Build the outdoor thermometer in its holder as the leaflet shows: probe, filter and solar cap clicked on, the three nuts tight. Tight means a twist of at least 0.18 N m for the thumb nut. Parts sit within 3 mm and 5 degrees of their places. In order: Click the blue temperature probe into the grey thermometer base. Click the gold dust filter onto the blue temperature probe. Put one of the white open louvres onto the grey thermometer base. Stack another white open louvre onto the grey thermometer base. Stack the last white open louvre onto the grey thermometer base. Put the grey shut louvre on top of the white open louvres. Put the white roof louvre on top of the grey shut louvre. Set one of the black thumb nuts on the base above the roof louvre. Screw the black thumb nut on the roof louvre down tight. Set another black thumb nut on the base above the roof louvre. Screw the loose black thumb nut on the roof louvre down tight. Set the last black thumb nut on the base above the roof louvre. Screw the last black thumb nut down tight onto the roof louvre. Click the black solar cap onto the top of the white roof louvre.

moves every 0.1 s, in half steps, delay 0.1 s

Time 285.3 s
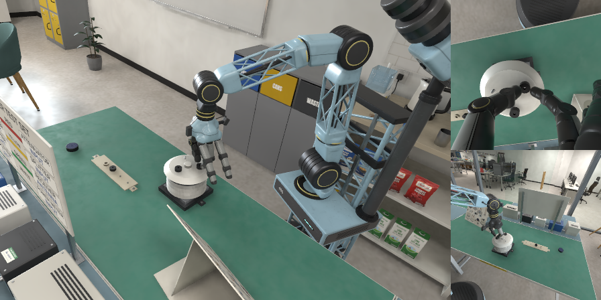C535 R499669472500600500569500427015t500480675i530625657m500518678r470624657e606566500

R500500502500422500500
R500500502500422500500
R500500500502420502500
R502502500502436502500
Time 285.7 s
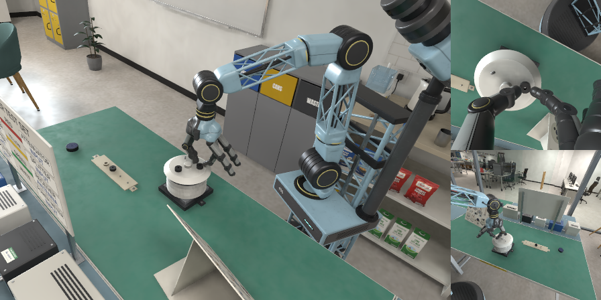C535 R499669472500600500598500480015t500480675i530625657m500518678r470624657e606565500

R502510500500468500500
R500512500500506500500
R498508498500546500500
R500504498500572500500t500499501
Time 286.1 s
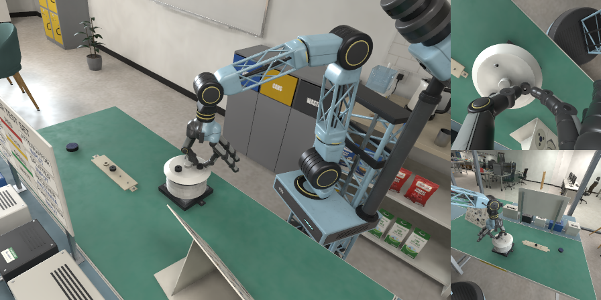C535 R499671472499600500598501479015t500480675i530625657m500519678r470624657e606565500

R500504500500582498500
R502502502498582498500
R500504502498582500500t500499501
R500504502500582500500
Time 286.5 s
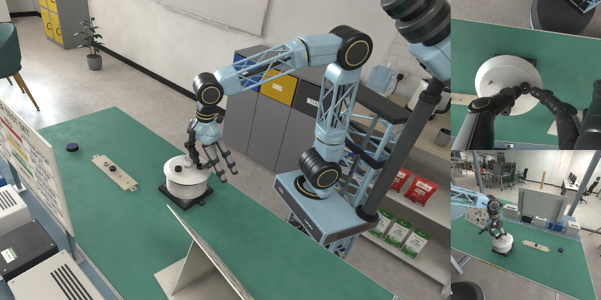C535 R499671472499600500568500427015t500480675i530625657m500519678r470624657e606566500

R500504500500582498500t500498501
R500504500500580498500
R502504500500580498500
R502504500498582500500
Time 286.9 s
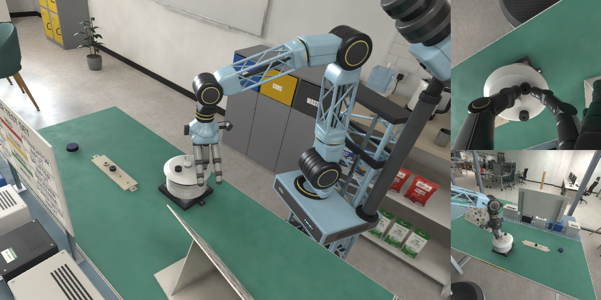C535 R499671472500600500515500401016t500479676i530625657m500519678r470624657e605566499

R500504500498582500500
R500504500500580498500
R500504500500580498500
R500502500500582500500
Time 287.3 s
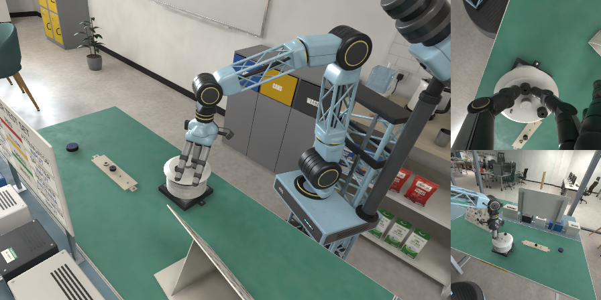C535 R498671472500600500456500410017t500478676i530625657m500519678r470624657e605566499

R500502500498582500500
R500504500498580500500t500501500
R500502502500580500500
R500502500500580500500
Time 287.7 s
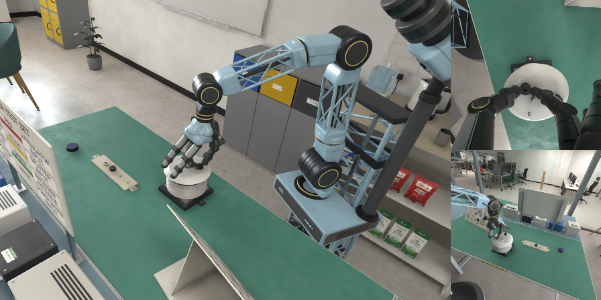C535 R498671472500600500412500452018t500478676i530625657m500519678r470624657e605566499

R500504500500580500500t500501500
R500504502498582500500
R500504502498582500500t500502500m500499499
R500502502500580500500
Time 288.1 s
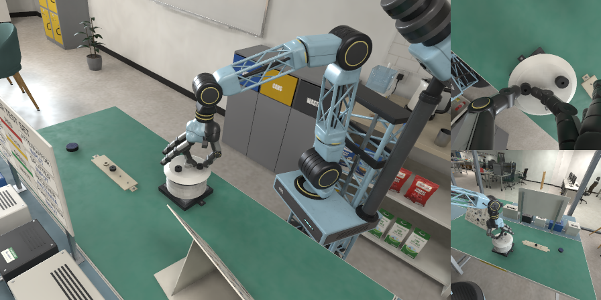C535 R498671472500600500401500510017t500479676i530625657m500519678r470624657e605566499

R500504500500580500500m500498499
R500504500500582500500
R500502500500582500500
R500504500500580500500
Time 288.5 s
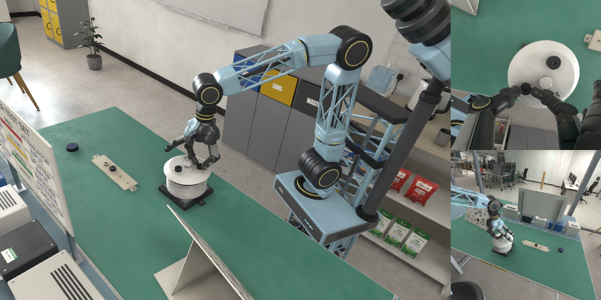C535 R498671472500600500424500565017t500479676i530625657m500519678r470624657e605566499

R502504502500580500500t500502499m500497500
R500504502500580500500
R500504502500582500500
R502504502500582500500
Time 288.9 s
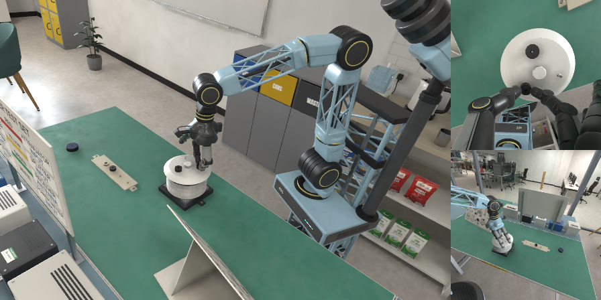C535 R499671472500600500475500597017t500479676i530625657m500519678r470624657e605566499

R502504500500580500500
R502504500498580500500m500497499
R502504500498580498500
R502504500500582498500
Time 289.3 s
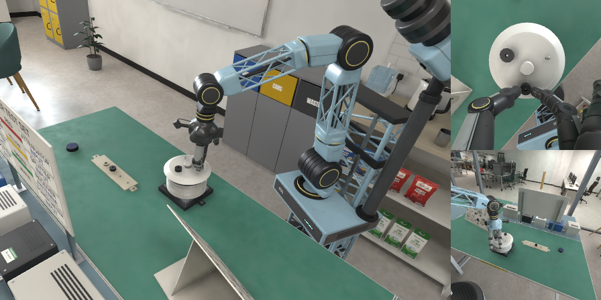C535 R499671472500600499534501594017t500479676i530625657m500519678r470624657e606566499

R500504500500582500500
R502504500500576500500
R502504500500546498500t500503499
R500504500500516498500
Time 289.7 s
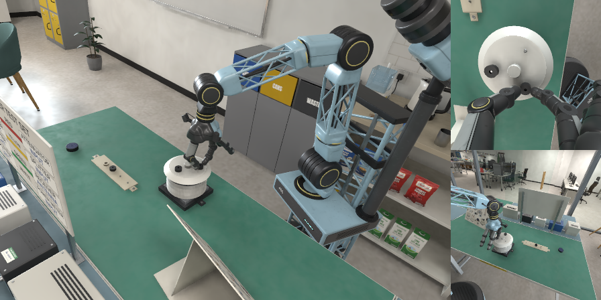C535 R499671472500600500575500566017t500479676i530625657m500519678r470624657e606566499

Rm500496499
hold
Rt500501500m500499500
R502500500t500496500m500503500
R502496500t500492500m500507500
R502492502t500492499m500508499
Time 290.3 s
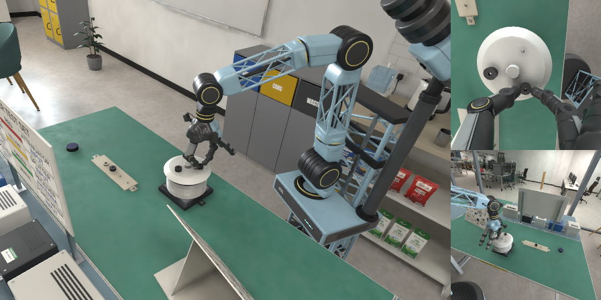C535 R499671472500600500576500565022t500476676i530625657m500522678r470624657e606566499

R500490502500496500500t500494500m500506500
R498494500500468500500t500498500m500503500
R498498500502438500500
R500500500502424500500
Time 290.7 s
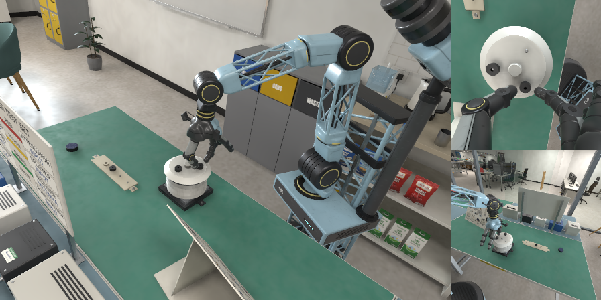C535 R499670472500600500558500582033t500471676i530625657m500527678r470624657e606566499

R500500500500420500500
R498500500500420500500
R498500500500422500500
R500500500500422500500
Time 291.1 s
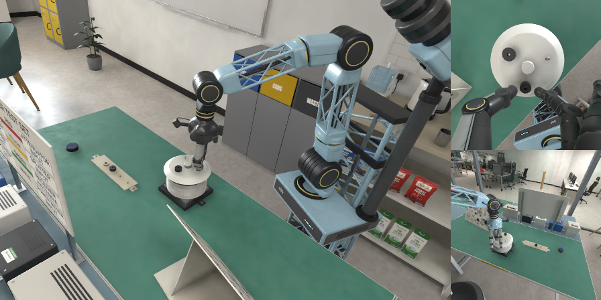C535 R499670472500600500501500600033t500471676i530625657m500527678r470624657e606566499

R500500500500422500500
R500500500500422500500
R500500500500422500500
R500504500500440500500
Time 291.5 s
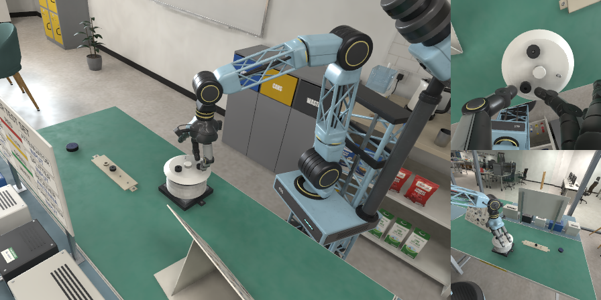C535 R499670472500600500444500583033t500471676i530625657m500527678r470624657e606566499

R500510500500472500500
R500516500
R500516500
R500512500
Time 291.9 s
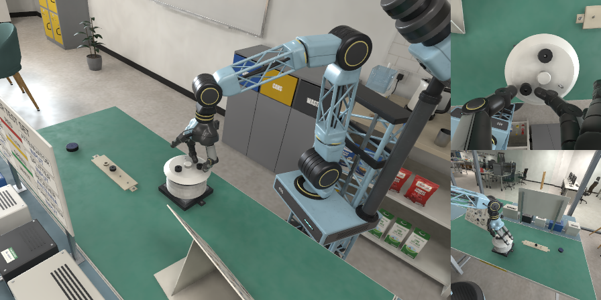C535 R499672472500600500434500575033t500471676i530625657m500527678r470624657e605566499

hold
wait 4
Rt500503500m500497500
R498500502t500507500m500494500
Rt500510500m500491500
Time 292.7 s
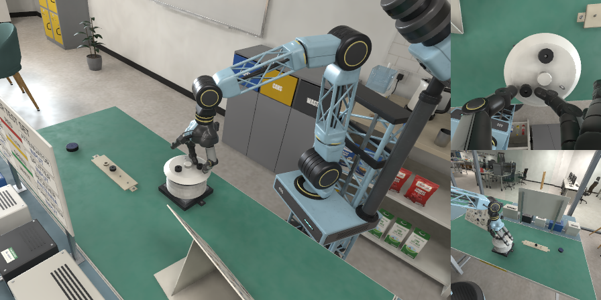C535 R499673472500600500434500575030t500472676i530625657m500526678r470624657e604566499

R498498502500502500500t500507500
R498498500500516502500t500506498i500498502m500491497r500498502
R498500500500530500500t500514494i500494505m500479491r500494505
R500500500498538500500t500523489i500493506m500467483r500493506
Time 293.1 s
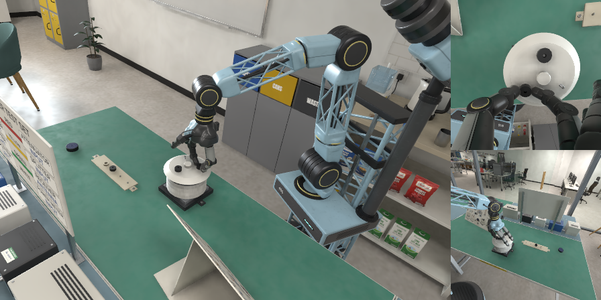C535 R498673472500600500441500580020t500477676i530624658m500520678r470624658e604566499

R500500500498540500500t500524489i500492506m500466482r500492506
R500498502500538500500t500523490i500492506m500467484r500492506
R500498500500538500500i500492506m500467483r500492506
R500498500500538500500i500492505r500492505
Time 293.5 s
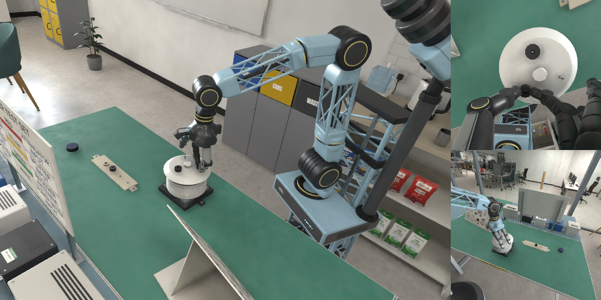C535 R498673472500600500466500594015t500479675i530614665m500518677r470614665e605566499

R500498502500540500500i500492505r500492505
R500498502500540500500i500492505r500492505
R500498502500538500500i500492505r500492505
R500500500500538500500i500492505r500492504
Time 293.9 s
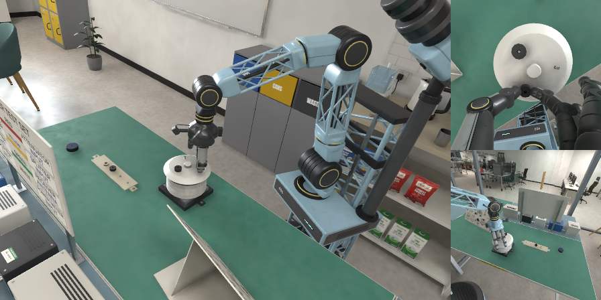C535 R498673472500600500496500600017t500478676i530605671m500518677r470605671e605566499

R500500500500540500500i500493504r500493503
R500498502500540500500
R500498502500538500500i500498501r500496502
R500500502498538500500
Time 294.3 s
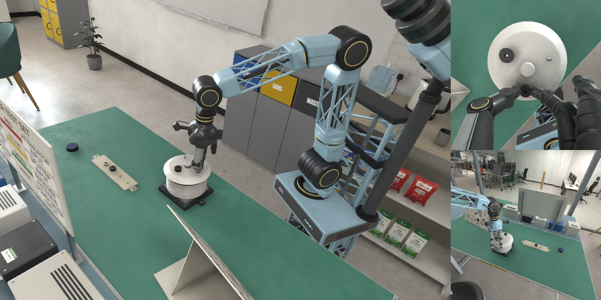C535 R498673472500600500525500597017t500478676i530597676m500519677r470597675e605566499

R502500502498536500500
R500498502500524500500
hold
hold
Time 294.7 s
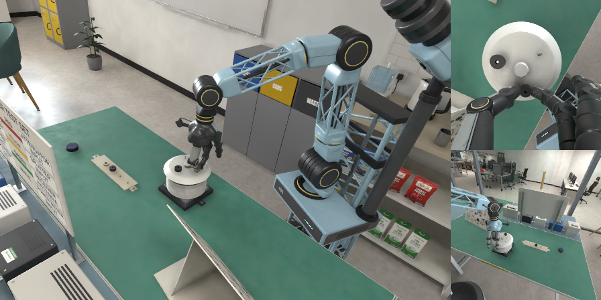C535 R498673472500600500545500589018t500478676i530597676m500519677r470594677e605566499

hold
R500500500500514500500
R502500500500530500500
R502498502500536500500
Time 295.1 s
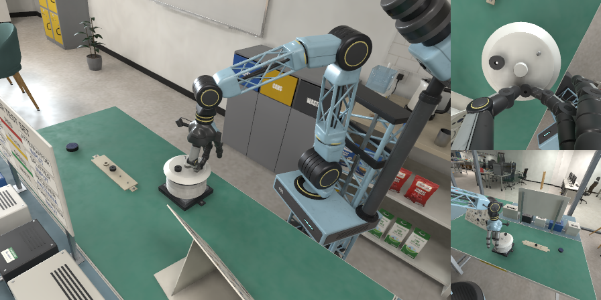C535 R498673472500600500551500586018t500478676i530597676m500519677r470594677e605566499

R500498502500536500500
R500500500498536500500
R500500500498532500500
R502498502500520500500
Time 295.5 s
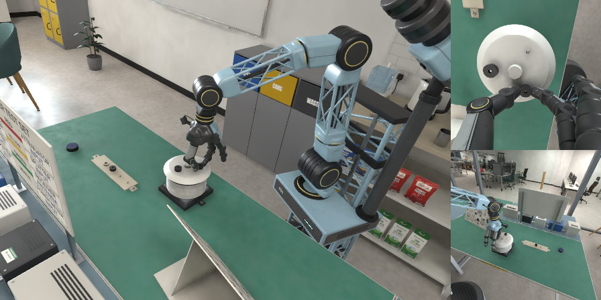C535 R498673472500600500572501570018t500478676i530597676m500519677r470594677e605566499

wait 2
Rt500519492i500499500m500473488
Rt500507498i500499500m500490497
Rt500499500i500501500m500500501
Ri500501500m500501500
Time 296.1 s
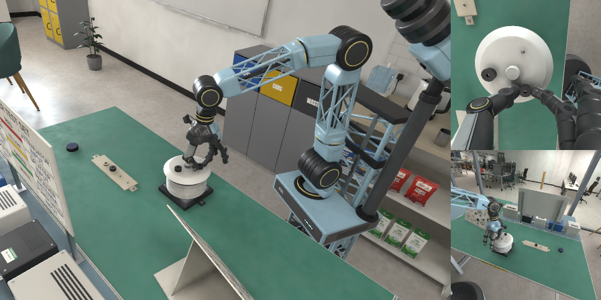C535 R499673472500600500575500566020t500476676i530597676m500519678r470594677e605566499

hold
Rt500500499m500501499
Rt500498499m500503499
Rt500494499i500509495m500507499r500510495
Rt500493499i500515491m500508500r500519490
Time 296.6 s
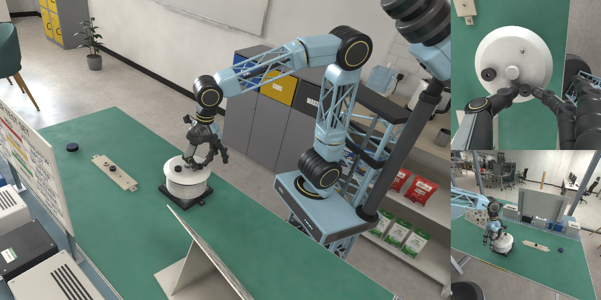C535 R499673472500600500576500565025t500473676i530597676m500522677r470594676e605566499

Rt500494500i500520487m500506501r500523486
Rt500498500i500517487
Ri500512490r500511491
R500498500i500508494r500508493
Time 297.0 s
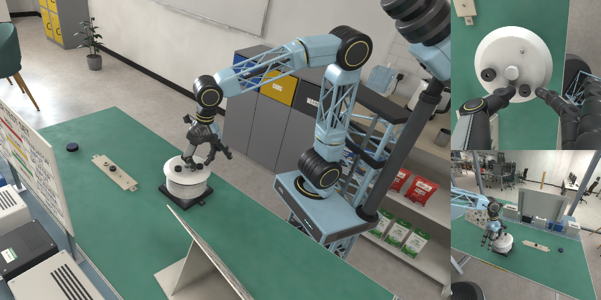C535 R499673472500600500576500565038t500468675i530618662m500529678r470617663e605566499

R500488500
R496472500i500502498
R484446503498500504500r500502499
R471432508497500512500i500501499
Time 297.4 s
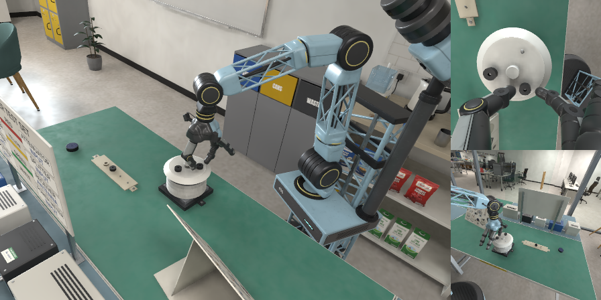C535 R498669472499600500576501565038t500468675i530624658m500529678r470624658e607565499

R451438516494500525500
R435456521493500537500
R427474522491502545500
R427482522492502547500
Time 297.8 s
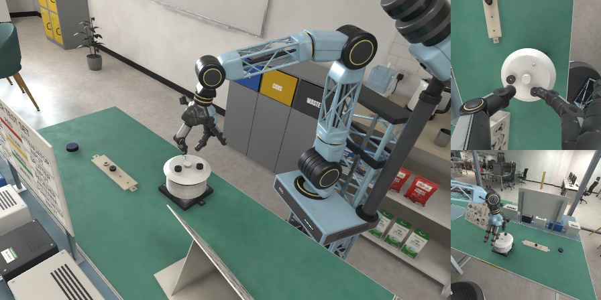C535 R486657476479598495574519565038t500468675i530625656m500529678r470625657e612565502

R423486522494500549500
R417492522495500546500
R404496525499502534500
R388498531502502524500
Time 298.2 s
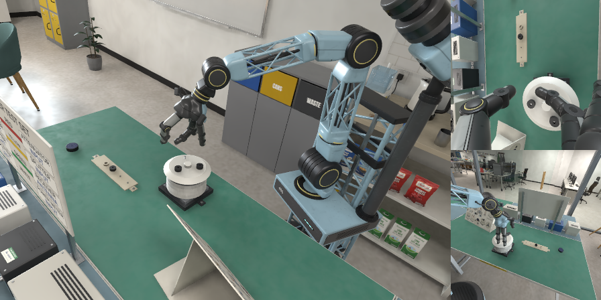C535 R468654481449586491563544563037t500468675i530625657m500529678r470625657e612565503

R378506531503502514500
R380512531503502510500
R380526531504502506500
R388538531504502500500
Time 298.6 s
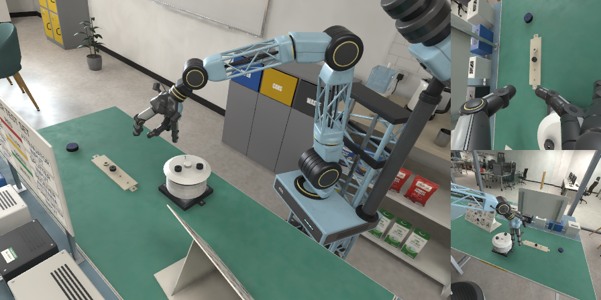C535 R442655487442581494560548564037t500468675i530625657m500529678r470625657e590569497

R406544525503502488500
R425548520504502476500e385544493
R441550514504500470500
R451552512501500466500
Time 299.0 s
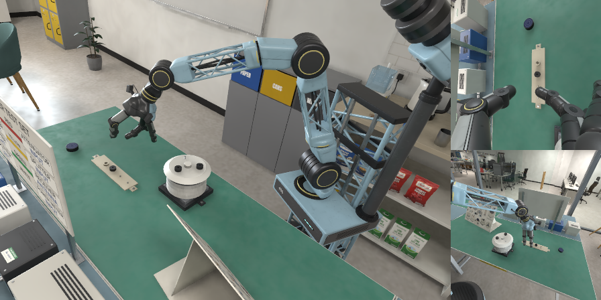C535 R423665492453588497567537565037t500468675i530625657m500529678r470625657e565578494

R461552509501500466500
R466556507503500466500
R472556506503500464500
R478562504501500466500
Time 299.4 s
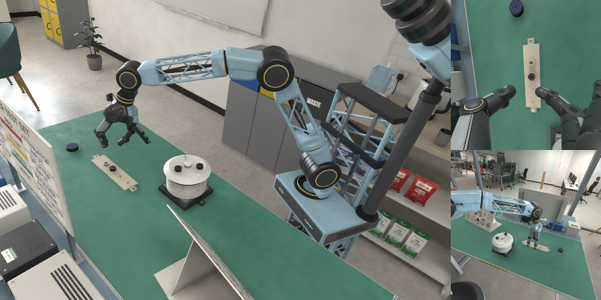C535 R415676494478598499574517565037t500468675i530625657m500529678r470625657e542593493

R482572505500500470500
R488568503500500476500
R494554500501500486500
R498530500
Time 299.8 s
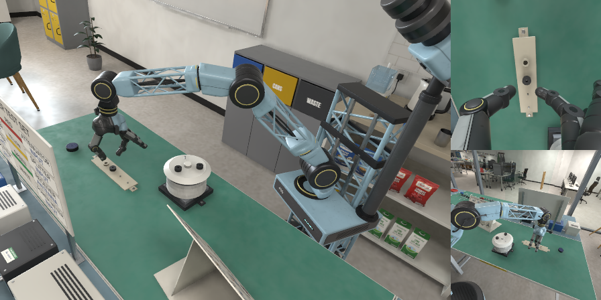C535 R412691495499600500576501565037t500468675i530625657m500529678r470625657e528608492

R502510502
hold
hold
hold
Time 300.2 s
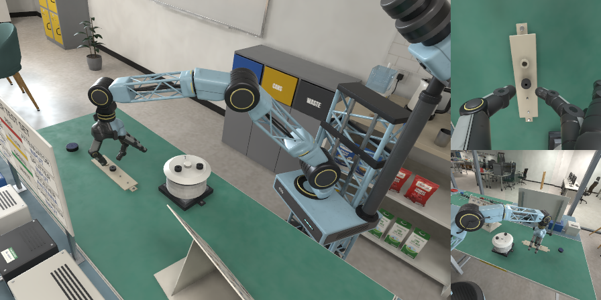C535 R413693495500600500576500565037t500468675i530625657m500529678r470625657e527608492

hold
R502510500
R506522500
R504532500
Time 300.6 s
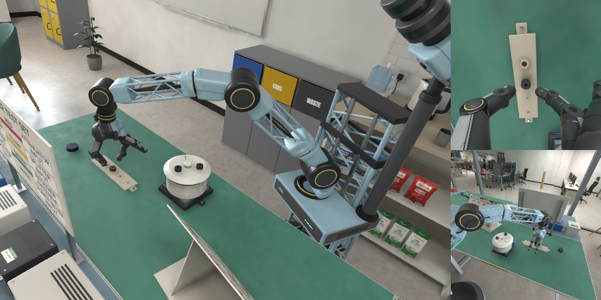C535 R413696495500600500576500565037t500468675i530625657m500529678r470625657e528608492

R502534500
R500530500
R500522500
R500510500
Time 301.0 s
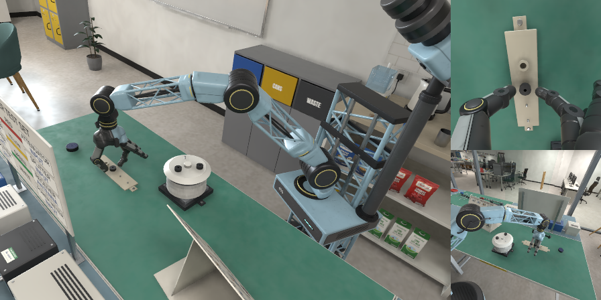C535 R413702495500600500576500565037t500468675i530625657m500529678r470625657e527609492

hold
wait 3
R502500500t500502500m500497500
Rt500506500m500493500
Rt500509500m500490500
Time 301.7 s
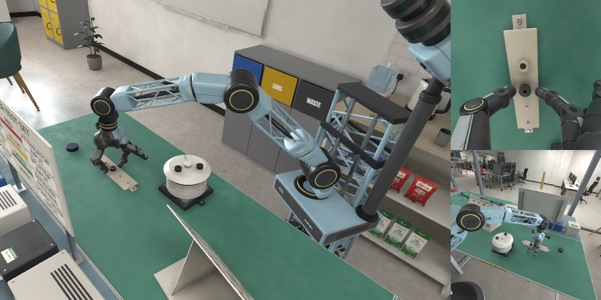C535 R413703495500600500576500565033t500470675i530625657m500527678r470625657e527608492

Rt500510500m500495500
Rt500504500m500495500
Rt500500499i500499501m500497499
Rt500503499i500495504m500491497r500497502
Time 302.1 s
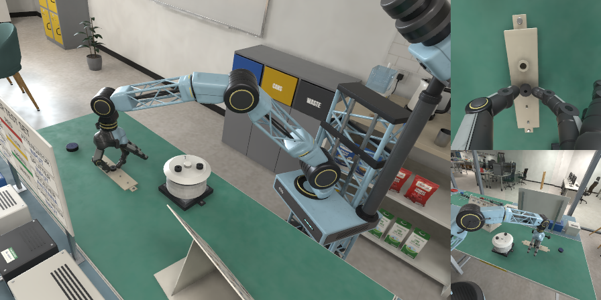C535 R413703495500600500576500565023t500475676i530625657m500521678r470625657e527608492

Rt500507497i500493506m500487495r500493506
R500490500t500508497i500493506m500487495r500493506
R502474500500498500500t500509497i500492506m500487495r500492506
R506454500500488500500i500492506r500492506
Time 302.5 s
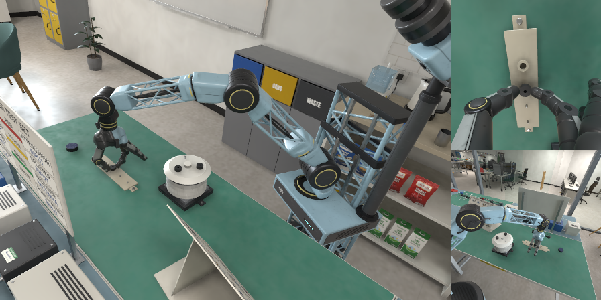C535 R414700495500600500576500565020t500476675i530617663m500519677r470617663e527608492

R512442499500476500500i500492506r500492506
R520444496500454500500i500492505r500492505
R526452494500434500500i500492505r500492505e526470524
R528464496500426500500i500492505r500492505
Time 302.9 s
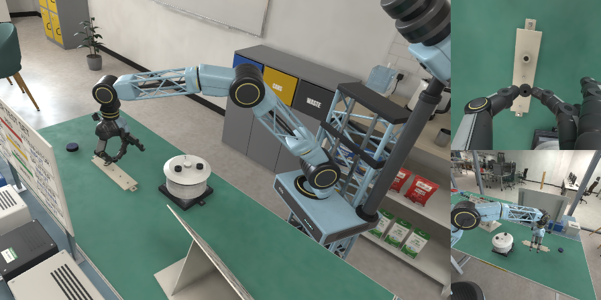C535 R417689494500600500550500587020t500476675i530607670m500519677r470607670e532602495

R528472496500424500500i500492505r500492504
R528476494500424498500
R530476496500424498500
R530478498500424500500m500487496r500495502
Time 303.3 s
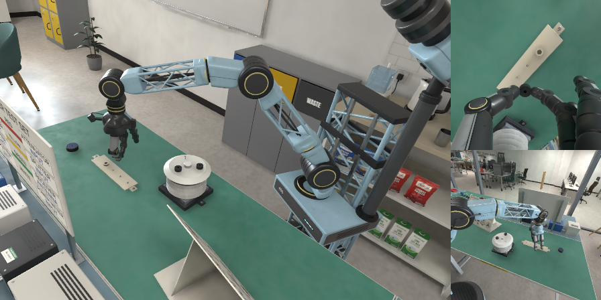C535 R424683493500600500494500600020t500476675i530599675m500519677r470599674e538596499

R532478494500424500500
R530480494500424500500
R532482496500424500500
R532482496500424500500
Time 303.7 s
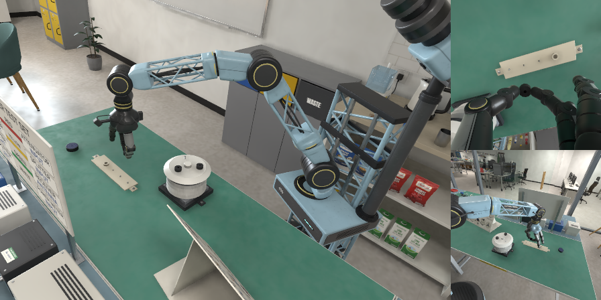C535 R430679492500600500440500580020t500476675i530599675m500519678r470595676e545591503

R532484494500424500500
R532486496500426498500e529480506
R532484496500428498500
R530484494500430500500
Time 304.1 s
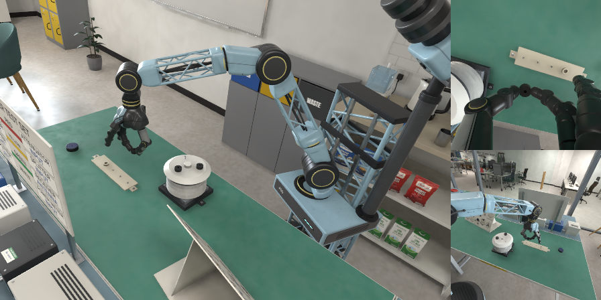C535 R437676491500600499406500534020t500476675i530599675m500519678r470595676e551586505

R530486496500432500500e530482496
R530488496500432500500
R531488492502430500500e528484496
R532488498502428500500e530482494
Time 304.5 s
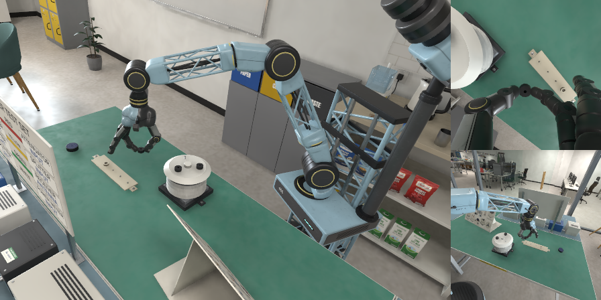C535 R444673490500600500402500482020t500476675i530599675m500519678r470595676e557582505

R534486493500426500500e530482500
R532488496500426498500e530484500
R532488498500428498500e530486494
R531488492500430500500
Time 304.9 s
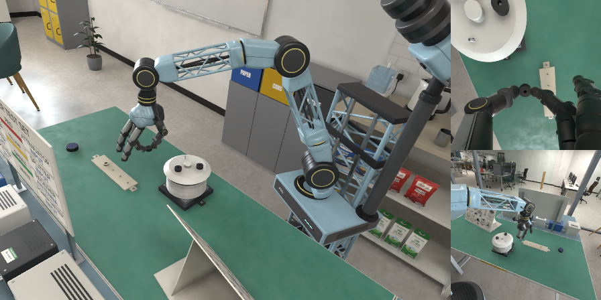C535 R451670489500600500427500432020t500476675i530599675m500519678r470595676e564579504

R532488494500432500500
R532490498502430500500e530486496
R532490496502428500500e530486494
R533488491500428500500e530486496
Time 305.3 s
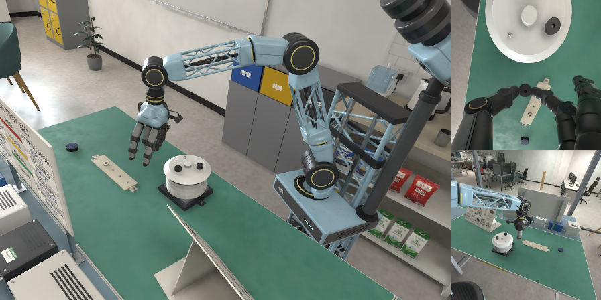C535 R458668487500600500472500404020t500476675i530599675m500519678r470595676e571575504

R532490496500428498500
R532490494500428498500
R532490496500428500500e532488498
R534490495500428500500e533488491
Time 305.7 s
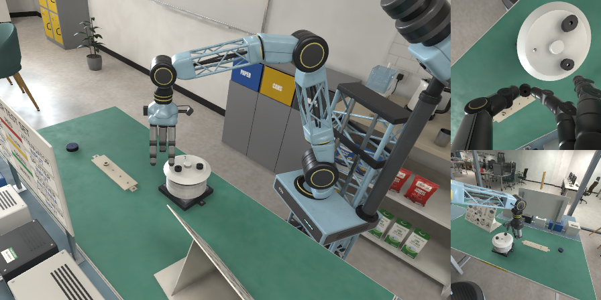C535 R465666487500600500527500404020t500476675i530599675m500519678r470595676e577573504

R533490491500426500500
R534492495500426500500
R534492497500428500500
R538494493502428500500e534490493
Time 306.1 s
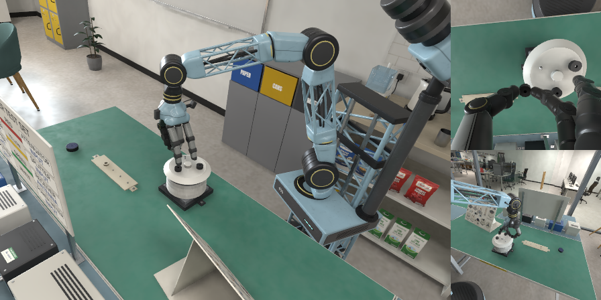C535 R473664485500600499574500433020t500476675i530599675m500519678r470595676e584570504

R540496493502432500500e539488489
R547498490500438500500
R544504495500454498500
R532514498500476498500
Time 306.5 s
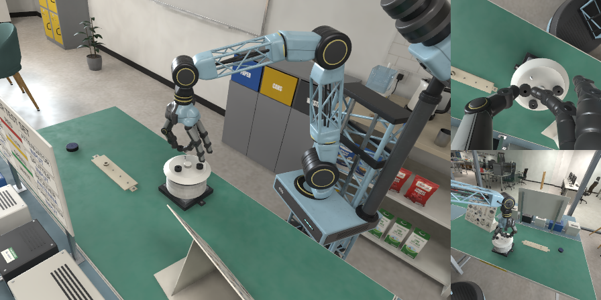C535 R482664484500600500596500472020t500476675i530599675m500519678r470595676e593568503

R516516497500490500500
hold
hold
R500500500
